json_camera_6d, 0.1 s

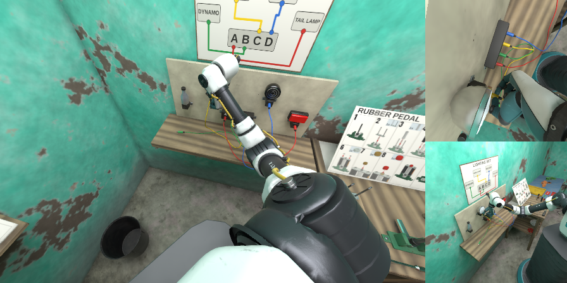R -13 -192 730, -62 -4 78, 57 66 49, 1, tips 18 35 106, 19 56 108, 6 45 63, -10 43 56, -22 42 51. Base. Head -41 48. Camera 639, 2 -64 -77
{"arm": {"position": [-0.013, -0.192, 0.730], "rotation": [0.537, -0.751, 0.384, 0.570, 0.659, 0.490], "gripper": 0.001, "thumb": [0.018, 0.035, 0.106], "index": [0.019, 0.056, 0.108], "middle": [0.006, 0.045, 0.063], "ring": [-0.010, 0.043, 0.056], "little": [-0.022, 0.042, 0.051]}, "base": [0.000, 0.000, 0.000], "head": [-0.709, 0.839]}

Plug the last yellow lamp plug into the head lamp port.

{"arm": {"position": [-0.012, -0.195, 0.733], "rotation": [0.538, -0.751, 0.384, 0.570, 0.659, 0.490], "gripper": 0.000, "thumb": [0.019, 0.040, 0.104], "index": [0.020, 0.052, 0.106], "middle": [0.006, 0.045, 0.062], "ring": [-0.010, 0.043, 0.056], "little": [-0.021, 0.042, 0.051]}, "base": [0.000, 0.000, 0.000], "head": [-0.709, 0.838]}
